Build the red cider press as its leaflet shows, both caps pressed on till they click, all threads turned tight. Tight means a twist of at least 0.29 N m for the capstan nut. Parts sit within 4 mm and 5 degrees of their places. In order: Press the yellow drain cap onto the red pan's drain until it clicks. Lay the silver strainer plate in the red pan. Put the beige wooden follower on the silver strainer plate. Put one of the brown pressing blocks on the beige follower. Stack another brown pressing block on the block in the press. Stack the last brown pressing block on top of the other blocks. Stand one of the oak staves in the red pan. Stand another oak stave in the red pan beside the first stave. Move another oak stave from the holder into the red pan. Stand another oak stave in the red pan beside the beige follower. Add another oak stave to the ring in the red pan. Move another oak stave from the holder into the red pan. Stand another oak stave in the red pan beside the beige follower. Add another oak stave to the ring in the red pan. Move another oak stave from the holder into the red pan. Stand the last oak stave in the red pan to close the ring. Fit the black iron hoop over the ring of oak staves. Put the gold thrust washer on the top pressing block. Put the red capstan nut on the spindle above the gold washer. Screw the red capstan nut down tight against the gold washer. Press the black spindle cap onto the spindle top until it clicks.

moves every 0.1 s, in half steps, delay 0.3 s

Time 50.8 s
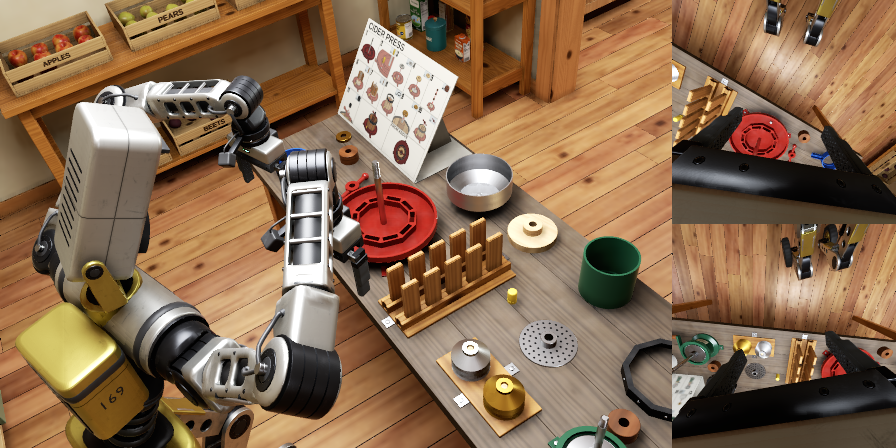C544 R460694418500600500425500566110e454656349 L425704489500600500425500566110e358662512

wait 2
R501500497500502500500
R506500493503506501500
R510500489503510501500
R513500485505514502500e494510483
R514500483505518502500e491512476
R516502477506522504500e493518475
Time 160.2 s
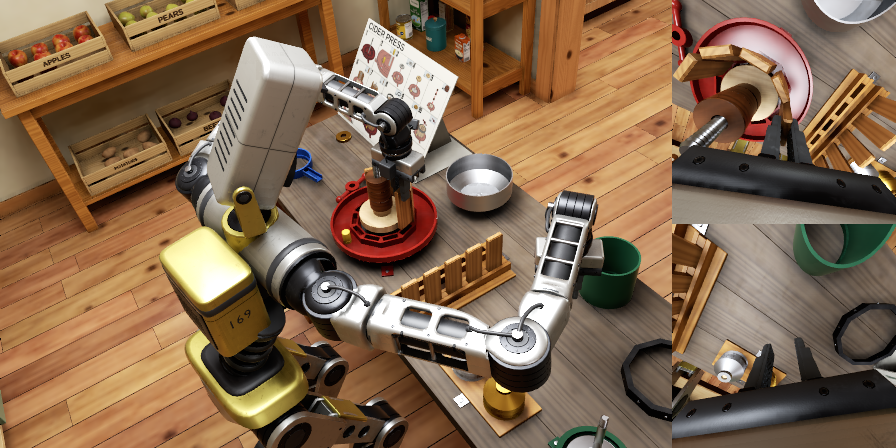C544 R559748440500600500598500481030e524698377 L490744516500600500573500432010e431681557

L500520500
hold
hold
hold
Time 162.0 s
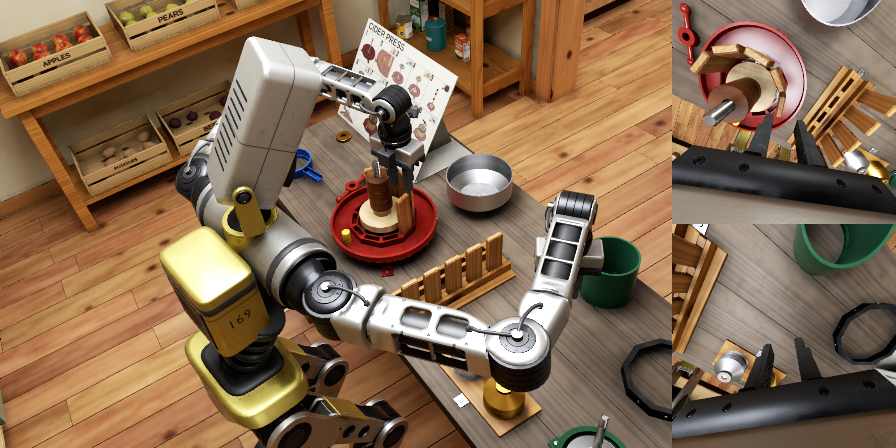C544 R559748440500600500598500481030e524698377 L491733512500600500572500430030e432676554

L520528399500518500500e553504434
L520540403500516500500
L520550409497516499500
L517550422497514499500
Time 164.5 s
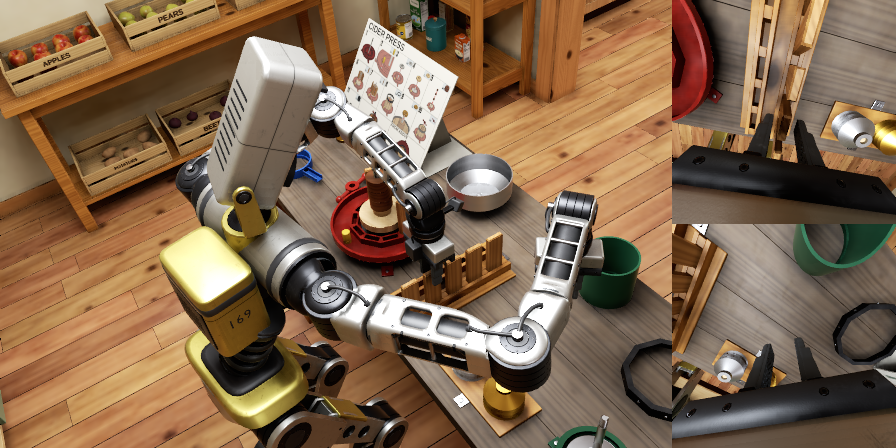C544 R559748440500600500598500481030e524698377 L500757466500600500548500412030e458686522

L500500500501500502470
hold
hold
hold
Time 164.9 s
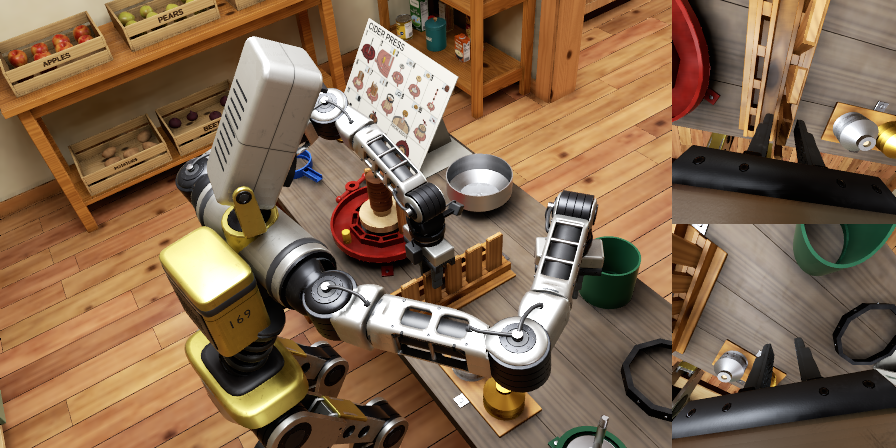C544 R559748440500600500598500481030e524698377 L500759466500600500548500412028e458687522

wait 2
L500474500
L499444503
L493424508500498500500
L480420518500496500500
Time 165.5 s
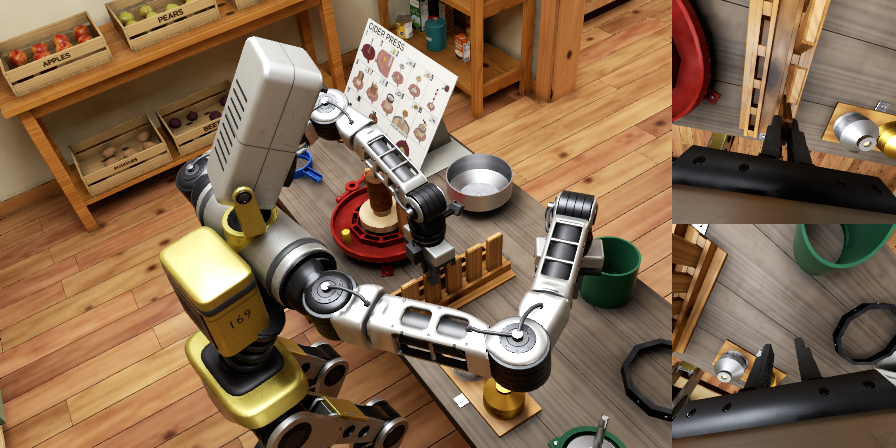C544 R559748440500600500598500481030e524698377 L500758466499600500548501412010e459687522

L457444541500494500500
L439476563500492500500
L431494575498490501500
L432498577499490503500
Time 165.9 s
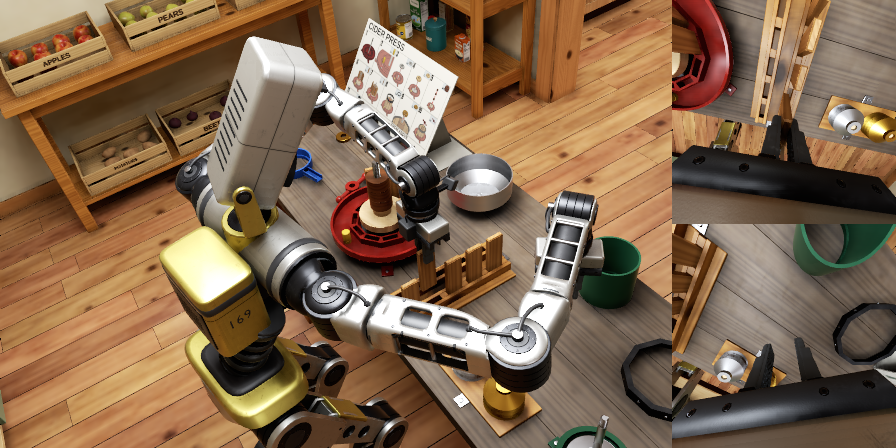C544 R559748440500600500598500481030e524698377 L497742469500600500550500413010e455679525

L435498580501490502500
L439498583501490502500
L443498587501490502500
L447498590500490500500
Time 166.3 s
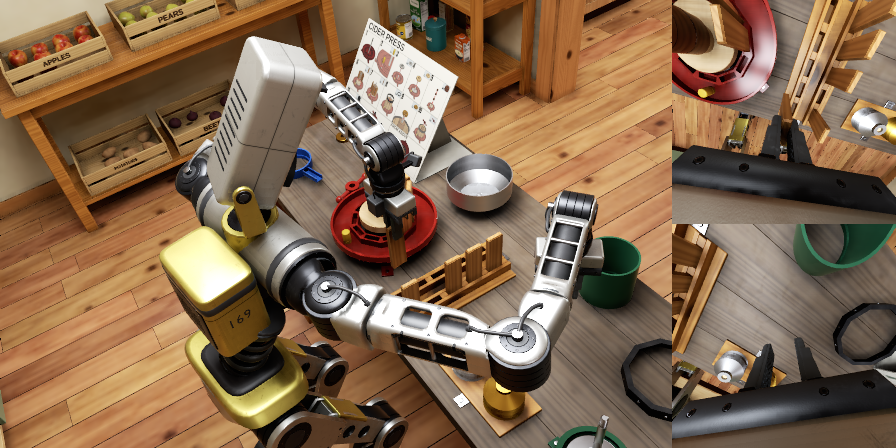C544 R559748440500600500598500481030e524698377 L482740485500600500556500417010e443675542

L452498592500490500500
L456498592501490502500e410508548
L462498594501490502500e410510539
L465498597501490502500e410518534
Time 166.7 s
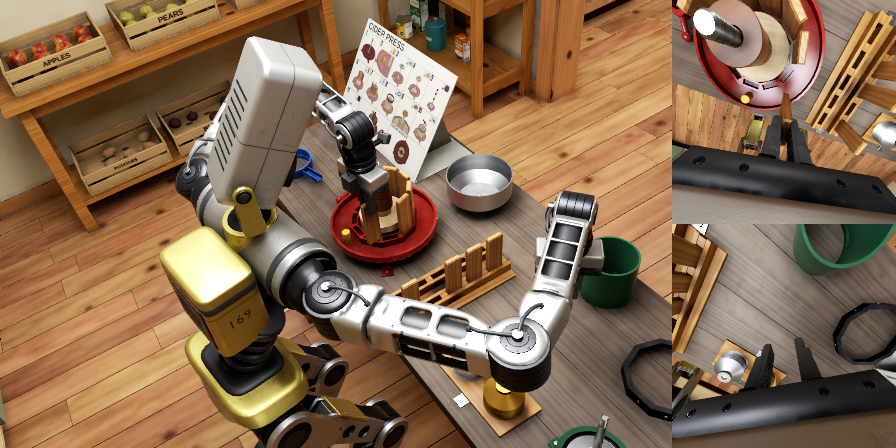C544 R559748440500600500598500481030e524698377 L470739505501600499563499422010e426676558

L471498599502490499500e417520525
L476498597502490499500
L492506583501490502500
L508518565501492502500
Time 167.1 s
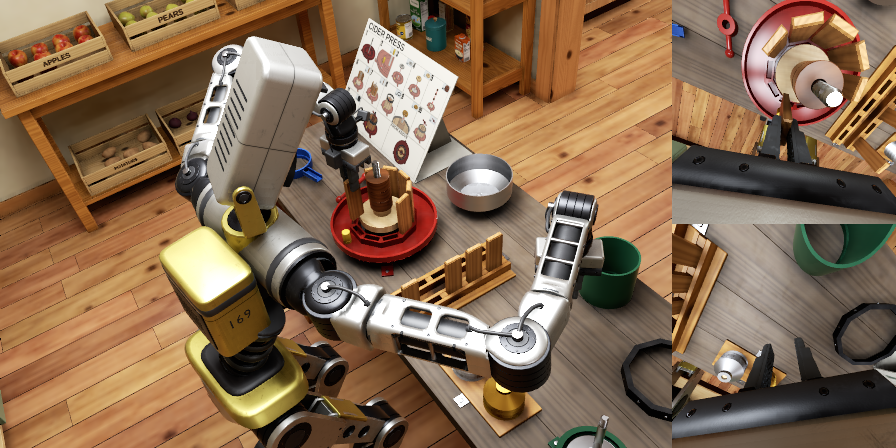C544 R559748440500600500598500481030e524698377 L461739526500600499568500427010e405679567

L522526525
L527526488
L520516482
hold
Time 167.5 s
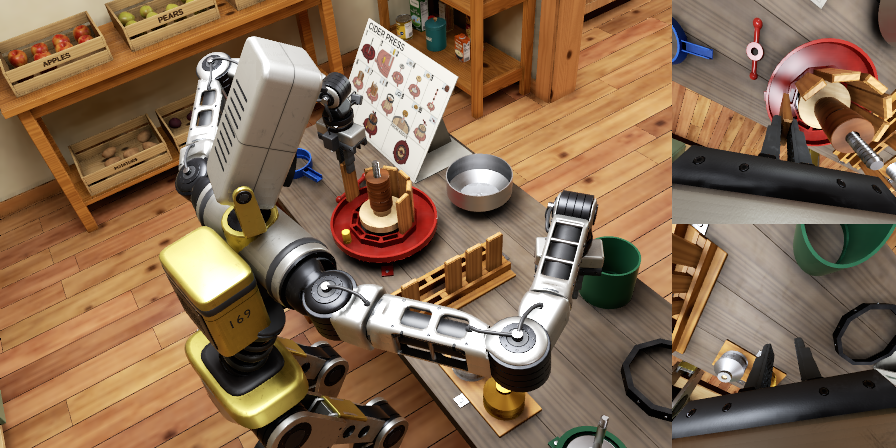C544 R559748440500600500598500481030e524698377 L461741542500600499573500432010e394683570

hold
hold
hold
hold
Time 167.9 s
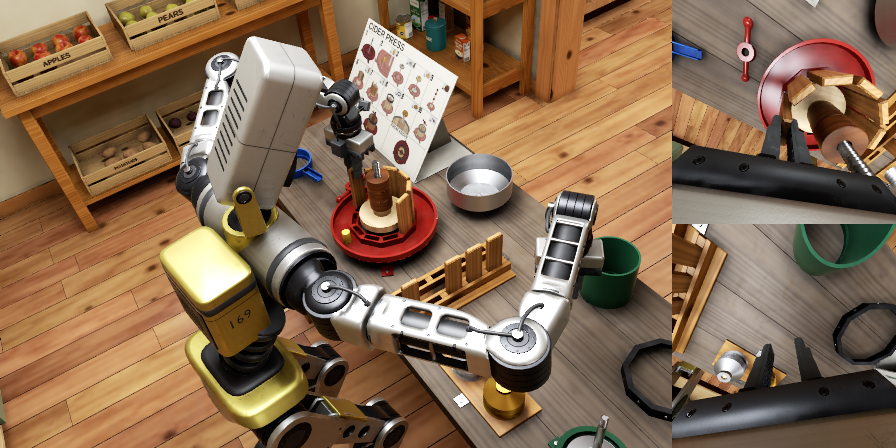C544 R559748440500600500598500481030e524698377 L464744540500600500573500432010e399684570

hold
L502514499
L504530498
L502534499
L500530500
L500518500
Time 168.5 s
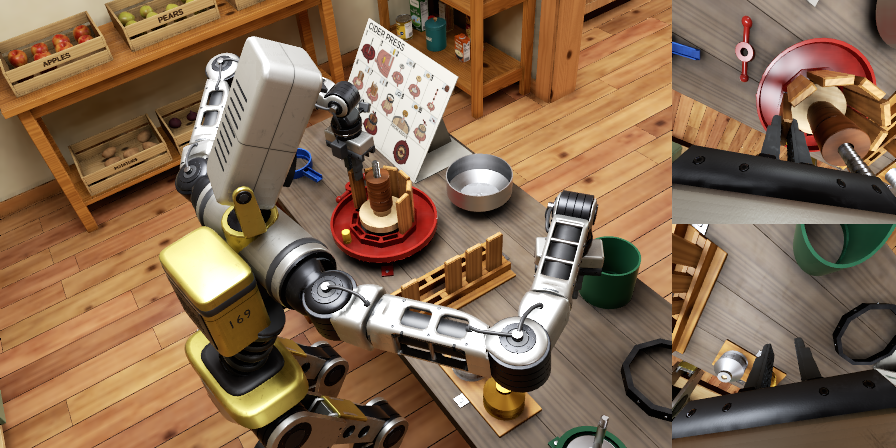C544 R559748440500600500598500481030e524698377 L464746540500600500573500432010e399685570

hold
hold
hold
hold
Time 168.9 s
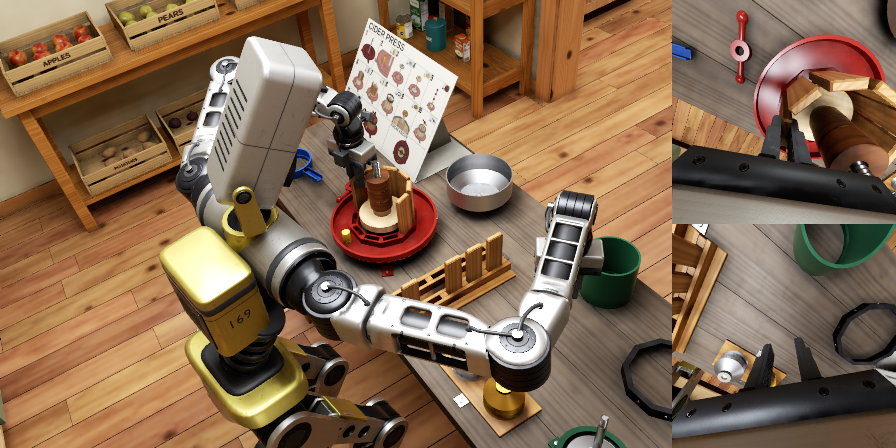C544 R559748440500600500598500481030e524698377 L464752540500600500573500432010e400687571

L500502500500498500520
hold
L500502500500500500500
hold
L500486500
L500462500
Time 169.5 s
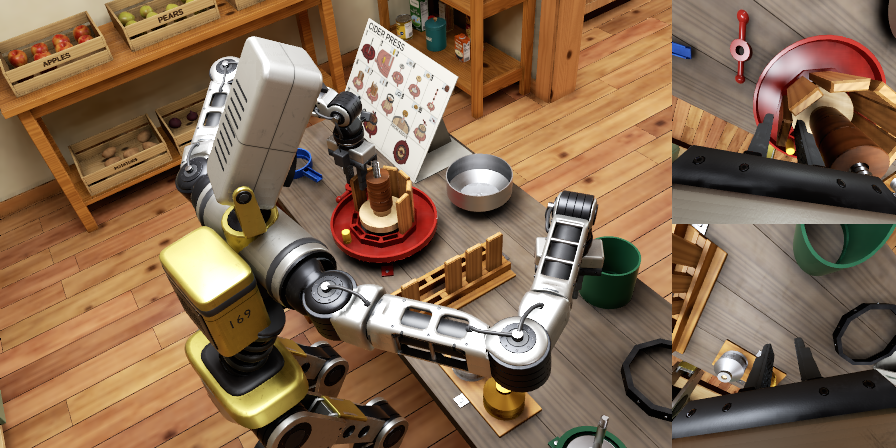C544 R559748440500600500598500481030e524698377 L464752540500600500573500432030e400687571

L500436500
L501414497e493460490
L500408485500502500500e499456487
L498414468500504500500e509458485
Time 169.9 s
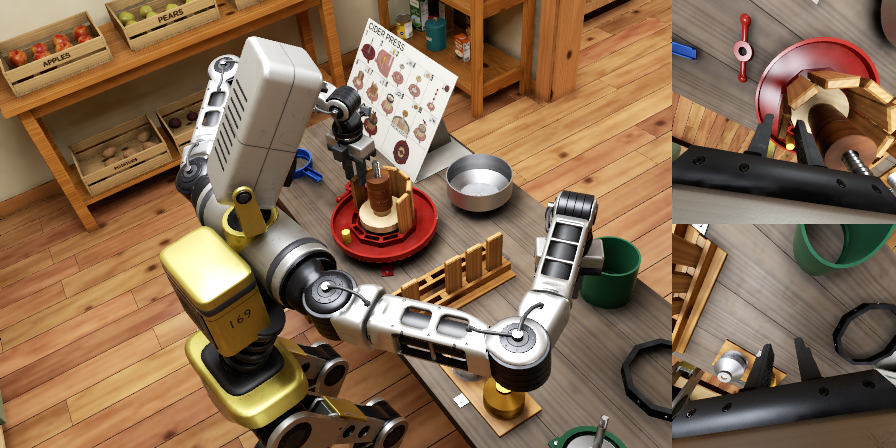C544 R559748440500600500598500481030e524698377 L464746540500600500573500432030e399686570

L499444445500506500500e519466485
L499486421500508500500e536476483
L502516407500510500500e551482481
L506524403500510500500
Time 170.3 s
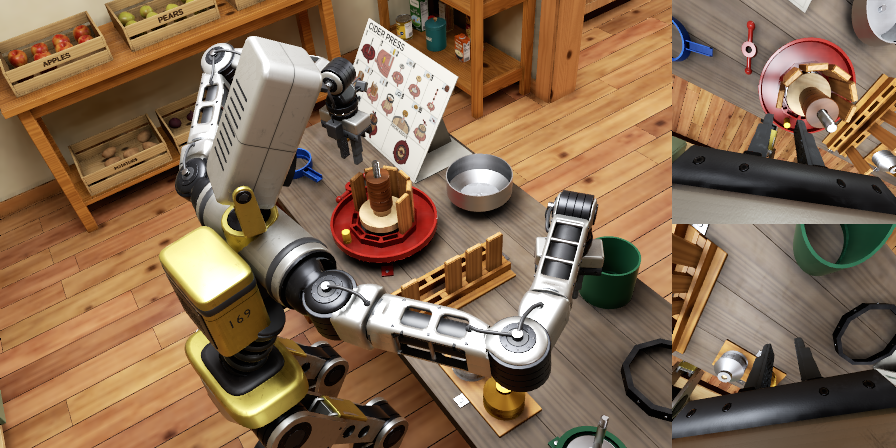C544 R559748440500600500598500481030e524698377 L464727535500600500572500431030e399677568

L511524403498510501500
L518524404498510501500
L523524406500510500500
L527524409499510498500
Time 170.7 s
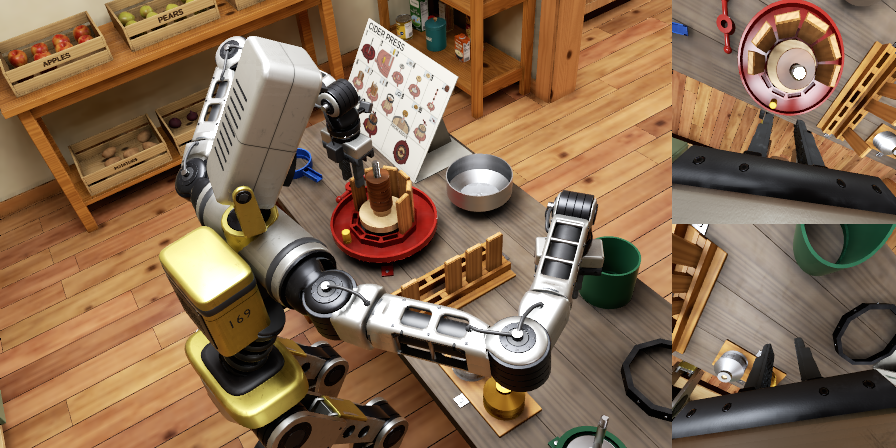C544 R559748440500600500598500481030e524698377 L465730514500600501567501425030e410672563

L531524409497510499500
L534524412498510501500
L539522412500510500500
L544522414499510498500
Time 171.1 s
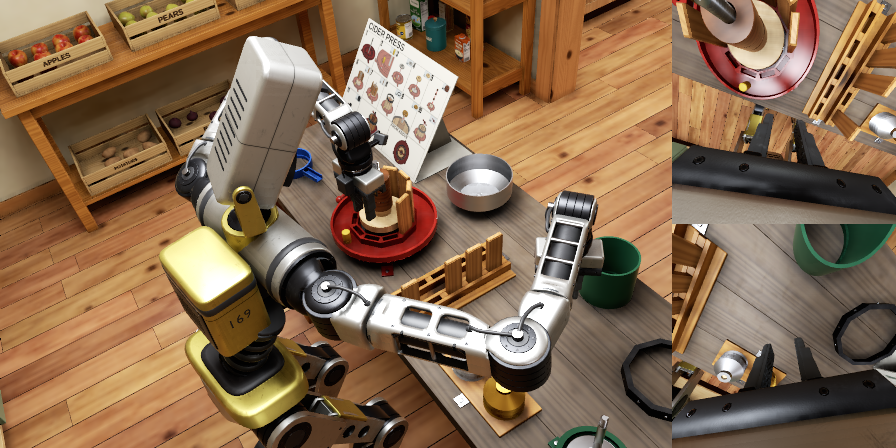C544 R559748440500600500598500481030e524698377 L470735493500600500561500420030e428670554

L546522418499510498500
L549522418499510498500
L545520429499510498500
L538516448500508500500
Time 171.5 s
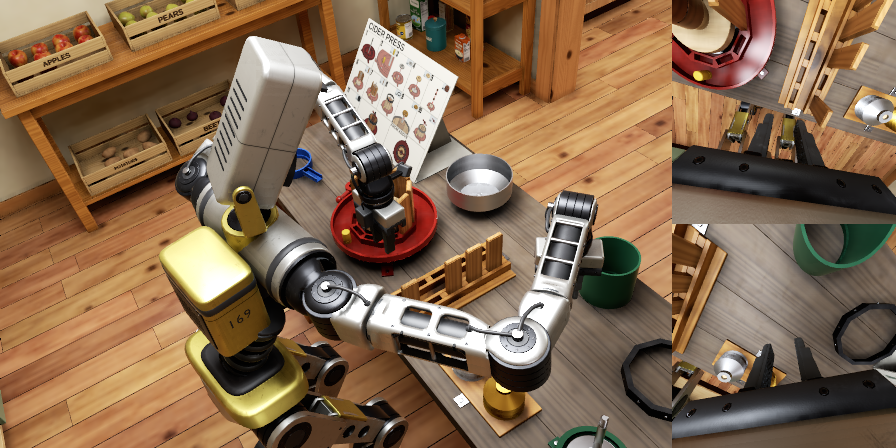C544 R559748440500600500598500481030e524698377 L479740474500600500554500416030e445672539

L523510470
L509504487
hold
hold
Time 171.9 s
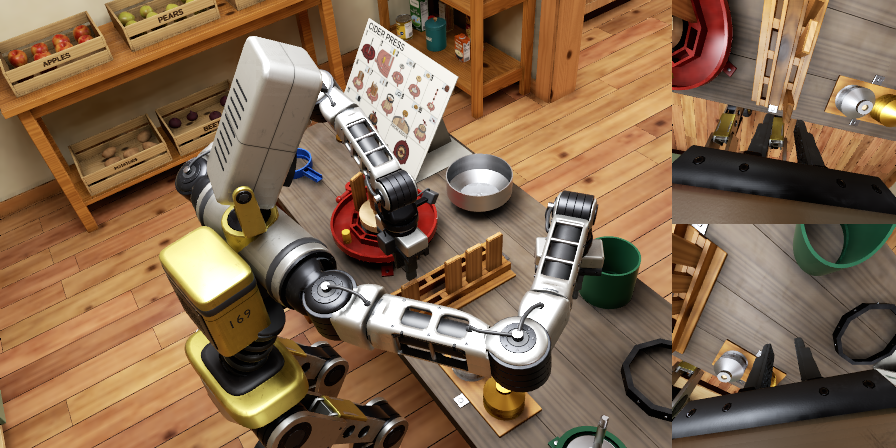C544 R559748440500600500598500481030e524698377 L488744460500600501549501413030e455676523

hold
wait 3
L498516501
L498534501498502501500
L498546501
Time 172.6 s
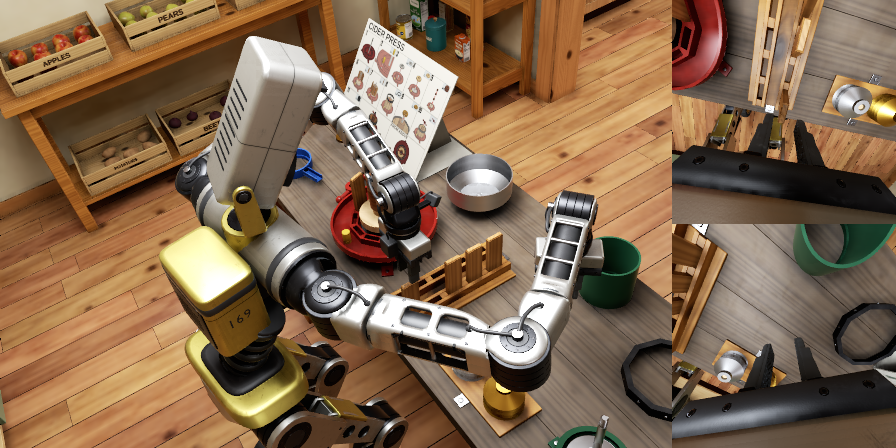C544 R559748440500600500598500481030e524698377 L489745459500600500549500413030e456676522

L498550501
L500544500
L500534500
L500518500
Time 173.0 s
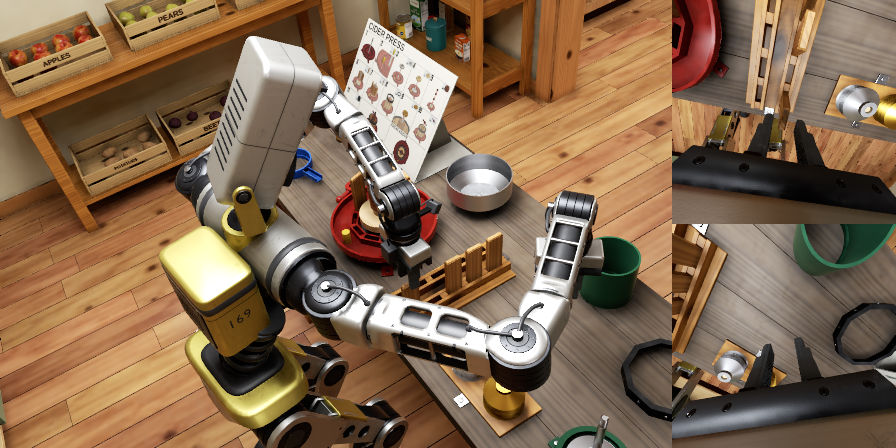C544 R559748440500600500598500481030e524698377 L488751459500600500548500412030e457680522

hold
L500500500
L501500502499500498470
hold
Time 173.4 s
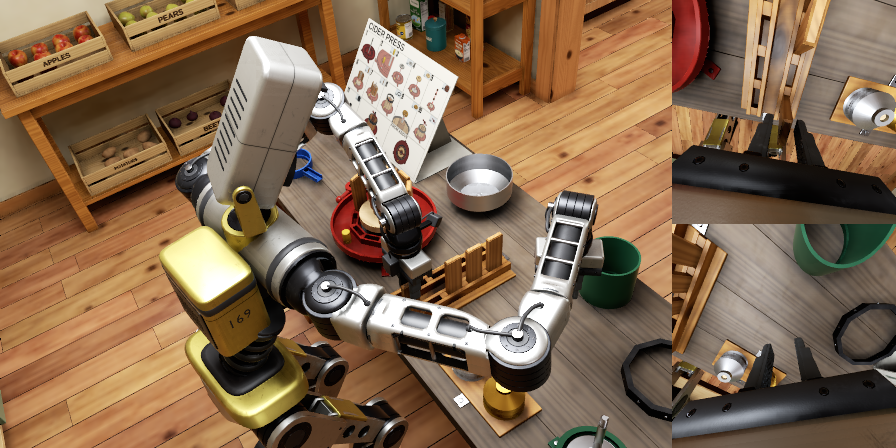C544 R559748440500600500598500481030e524698377 L488758459500600500548500412030e458683521

hold
hold
hold
hold
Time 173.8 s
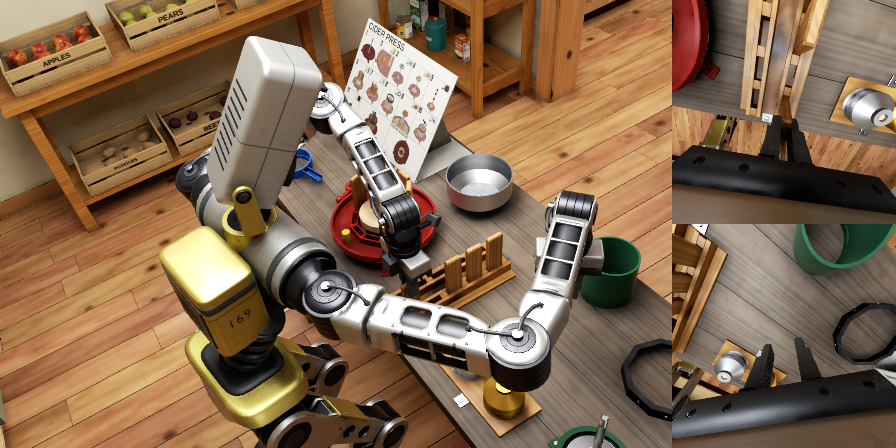C544 R559748440500600500598500481030e524698377 L488758459500600499548499412010e458683522

L500476500
L500448500
L495428509501496502500
L489424525501490502500
L479442551500480500500
L469468578500472500500e451466566
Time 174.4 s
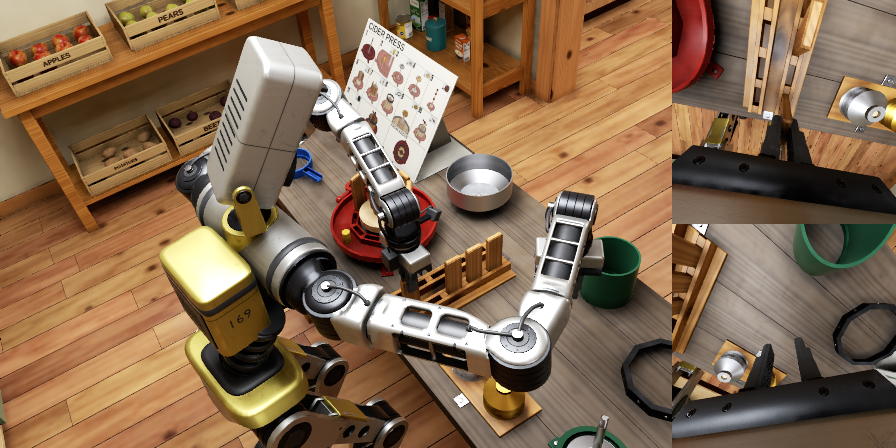C544 R559748440500600500598500481030e524698377 L488753459501600499548499412010e457680522

L466484588500468500500
L464490589501466502500
L464492589501466502500
L466492588501466502500
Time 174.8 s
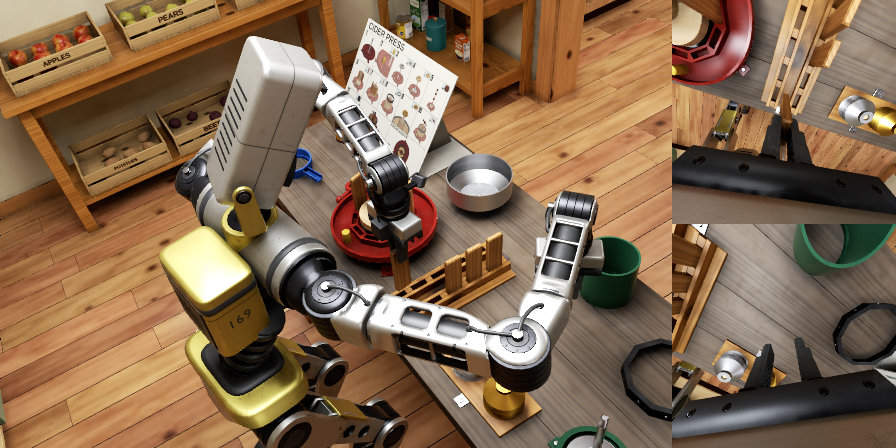C544 R559748440500600500598500481030e524698377 L484740470500600499560499420010e449672532

L466492588500466500500
L464494589500466500500
L464492589501466502500
L464492589501466502500
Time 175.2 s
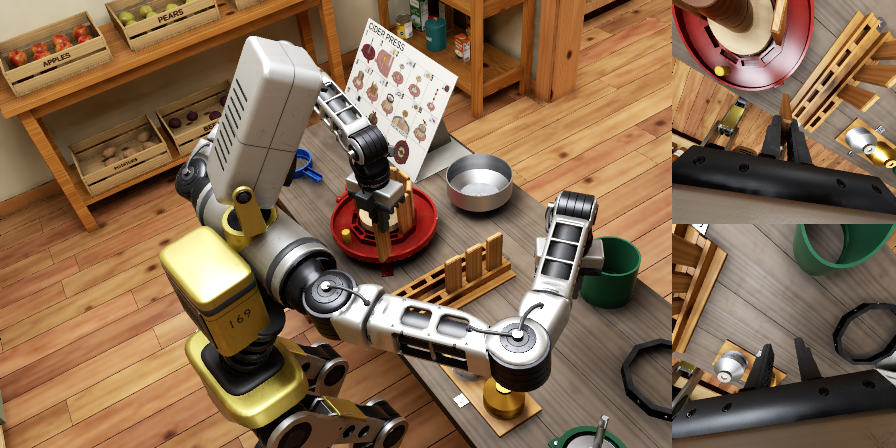C544 R559748440500600500598500481030e524698377 L476738490500600499579499438010e435669548

L466494588501466502500
L466498588503466501500
L466508584502468499500
L469522576500472500500
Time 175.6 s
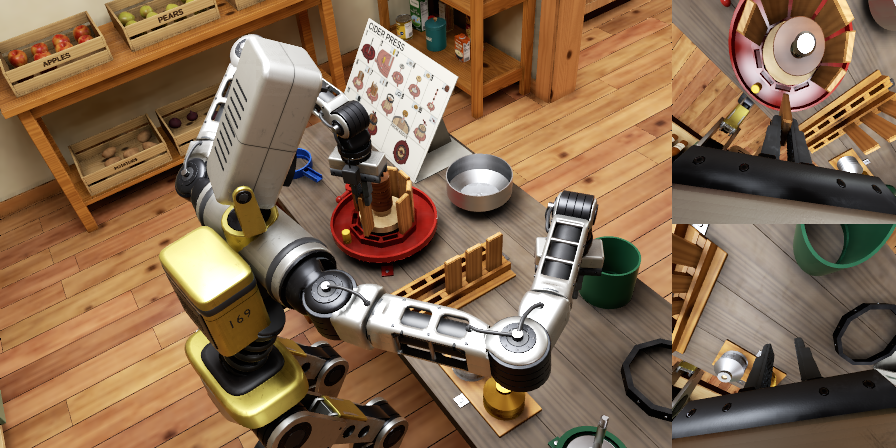C544 R559748440500600500598500481030e524698377 L468737510500600499592499461010e417670560

L481536546501482502500
L496542515e496514506
L500526500e504504500
L499508498e502500499
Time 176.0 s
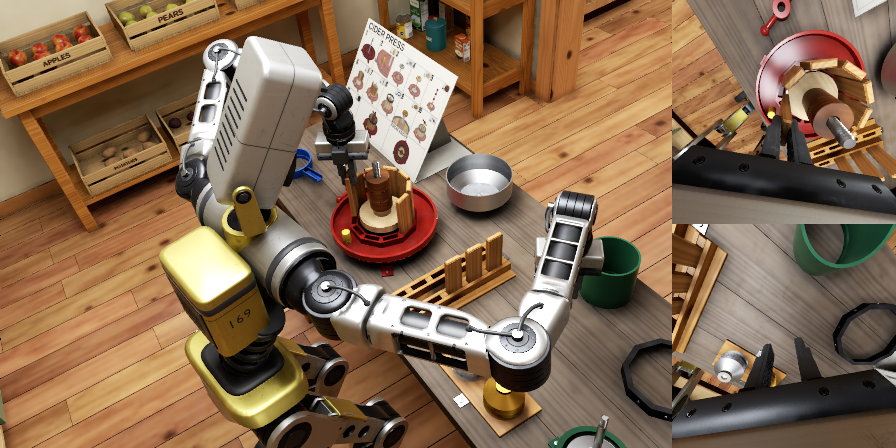C544 R559748440500600500598500481030e524698377 L460739528501600499599499485010e400675567

Le500498500
L502500499
hold
hold
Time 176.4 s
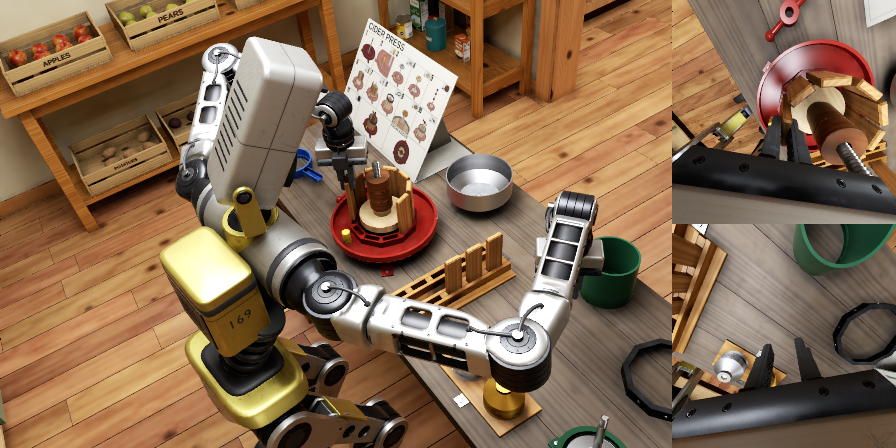C544 R559748440500600500598500481030e524698377 L460745530500600500599500488010e399677568

hold
L500514500
L500528500
L500534500
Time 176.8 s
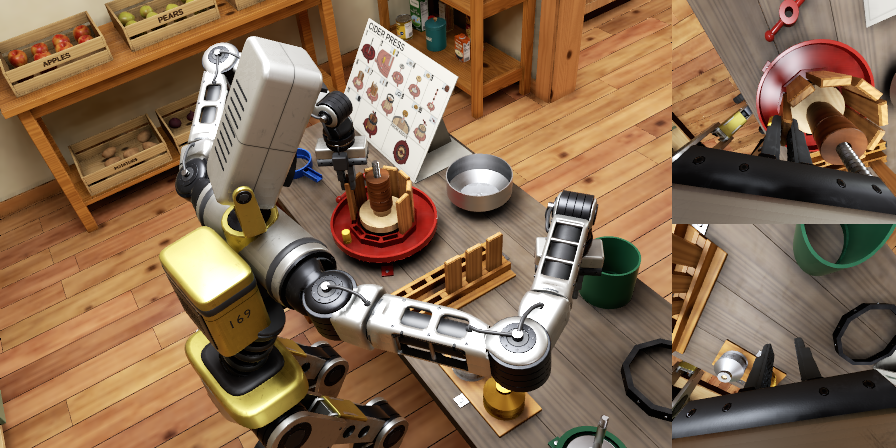C544 R559748440500600500598500481030e524698377 L460745530500600500599500488010e400677568

L500530500
L500516500
L500504500
hold
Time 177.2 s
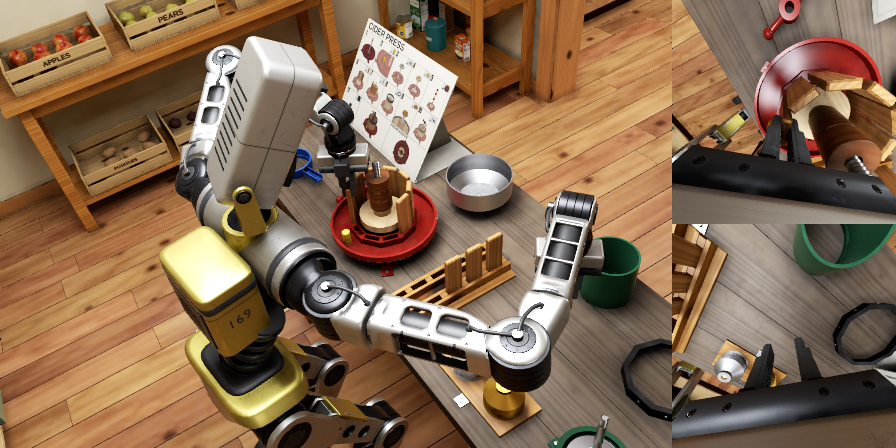C544 R559748440500600500598500481030e524698377 L460750530500600500599500488010e401679568

hold
hold
L500502500500500500520
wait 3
R490498507500504500500 L500486500
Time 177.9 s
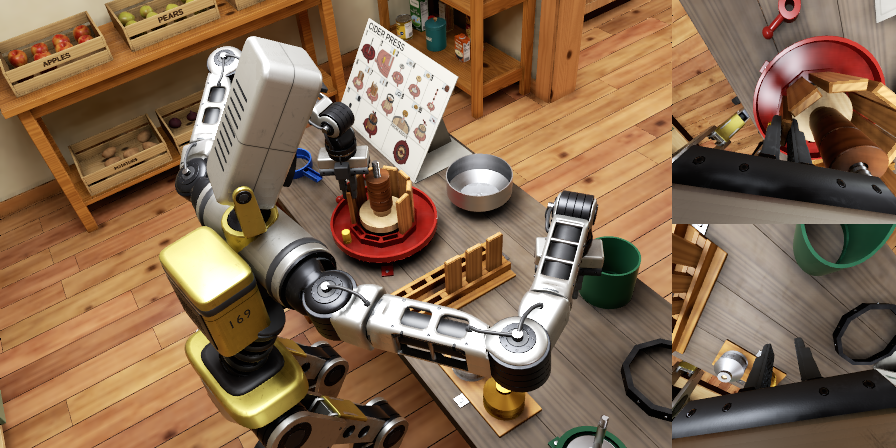C544 R559748440500600500598500481030e524698377 L460752530500600500599500488021e401680569

R473498519500514500500 L500464500
R455496532500524500500 L498444510502504499500
R439496541500532500500 L493432527504508498500
R431494547498536501500 L485442553508514498538
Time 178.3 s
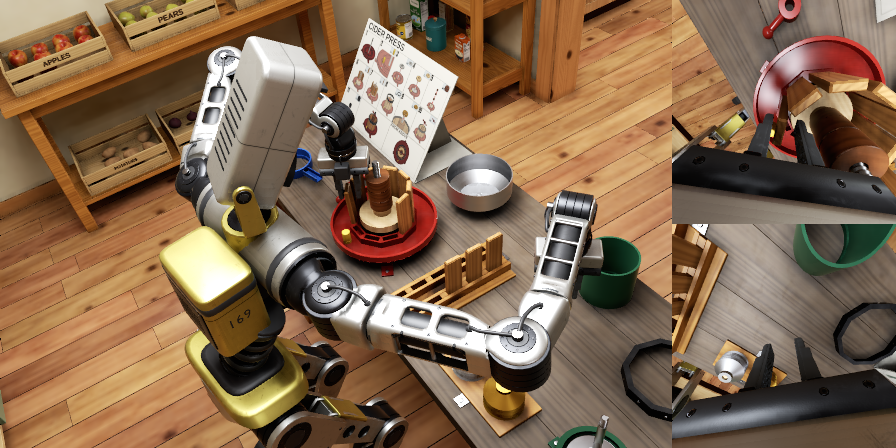C544 R559748441500600500598500479030e524698377 L460751530500600500599500487030e401680568

R430494549498536501500 L478472578512522497500e446504503
R430494549500536500500 L476500592514526496500e439516506
R431494547500538500500 L475514595515526495500
R431494547501538502500 L476520592515526495500
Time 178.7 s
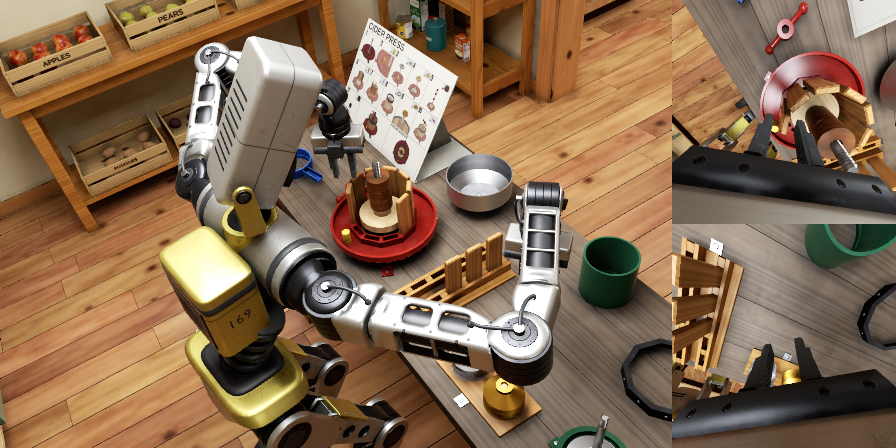C544 R546747449500600500591500458030e526698380 L458738536501600503598500481038e394676568

R432494549501538502500 L476524592515526495500
R431496547500538500500e512484550 L476524592515526493500
R431494547500538500500e511482552 L478522591515526493500
R440494543500532500500e509486549 L478522591514526492500
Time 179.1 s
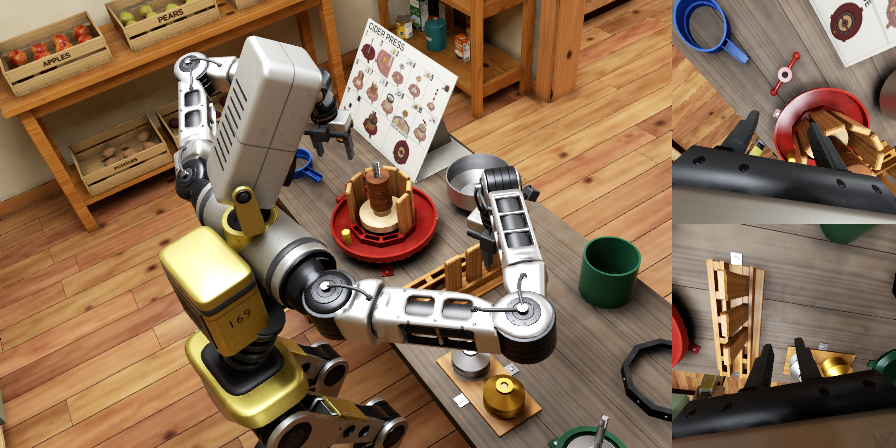C544 R531746460500600500575500434030e529696388 L453740557506599513593499462068e380682569

R453496532500526500500 L479522589514526492500
R470498520500518500500 L481520579512522492500
L485514559508518494500
R498500501 L491508537505512496500
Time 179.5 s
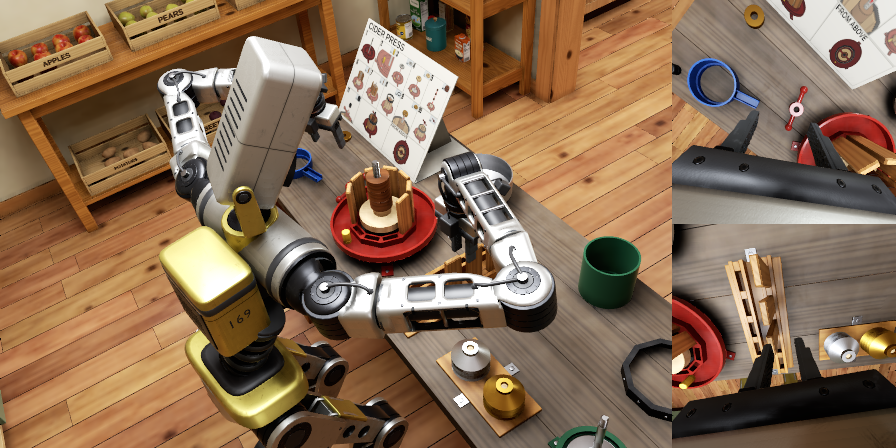C544 R516745470500600500555500417030e531693399 L448745577515597521583499444068e367690568

L496502515504504498500
hold
L502500499
hold
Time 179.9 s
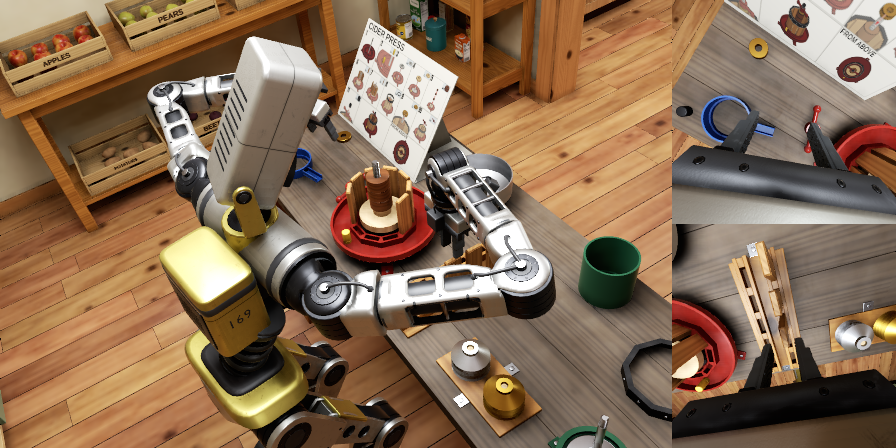C544 R512745472500600500548500412030e531692403 L444748591523594524575499433068e360696567

hold
hold
hold
hold
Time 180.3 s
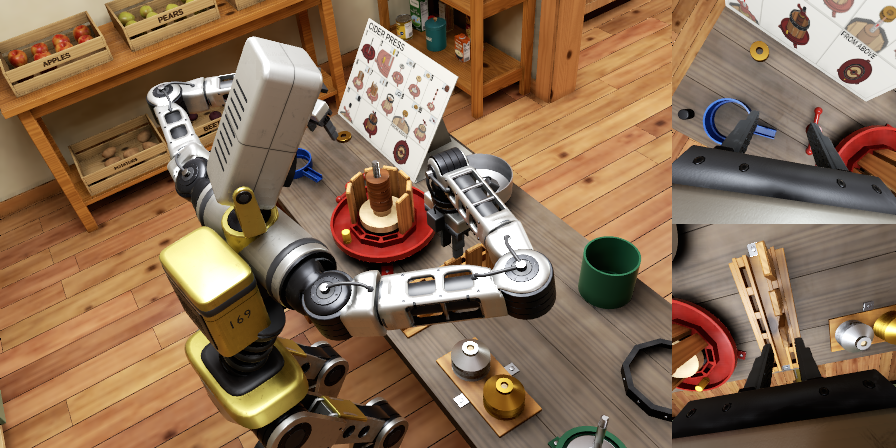C544 R512745472500600500549500413030e531692403 L444748592523594525575500433068e360696567

R502500499
hold
hold
hold
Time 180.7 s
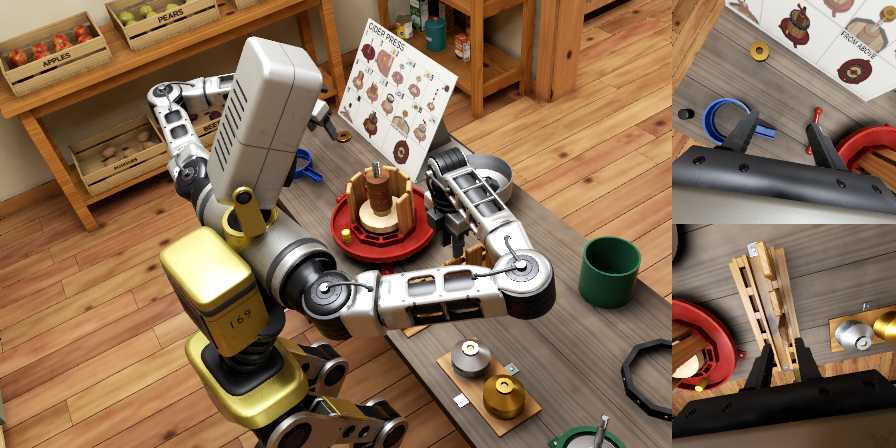C544 R512745472500600500549500413030e531692403 L444748591523594525575500433068e360696567

hold
hold
R498516501
R498534501
R497546499501500502500
